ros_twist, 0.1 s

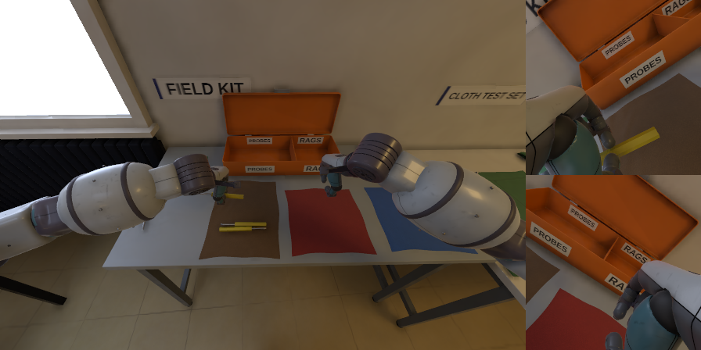R 625 -215 963, 0 -1 -100, 100 2 0, 10, tips 24 36 133, 26 79 135, 9 54 92. L 630 144 905, 0 0 -100, -100 -1 0, 1, tips 24 -42 133, 27 -71 135, 9 -55 81. Base. Head 0 45. Camera 196 0 1447, 71 0 -71, 0 -100 0

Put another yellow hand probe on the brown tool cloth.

right_twist: {linear: {x: 0.000, y: 0.000, z: 0.000}, angular: {x: 0.00, y: 0.00, z: 0.00}}
right_gripper: {position: 0.010}
right_thumb: {thumb_x: 0.000, thumb_y: 0.000, thumb_z: 0.000}
right_index: {index_x: 0.000, index_y: 0.000, index_z: 0.000}
right_middle: {middle_x: 0.000, middle_y: 0.000, middle_z: 0.000}
left_twist: {linear: {x: -0.065, y: -0.094, z: -0.010}, angular: {x: -0.02, y: -0.03, z: 0.00}}
left_gripper: {position: 0.000}
left_thumb: {thumb_x: 0.000, thumb_y: 0.000, thumb_z: 0.000}
left_index: {index_x: 0.000, index_y: 0.000, index_z: 0.000}
left_middle: {middle_x: 0.000, middle_y: 0.000, middle_z: 0.000}
cmd_vel: {linear: {x: 0.000, y: 0.000}, angular: {z: 0.00}}
head: {pan: 0.00, tilt: 0.00}
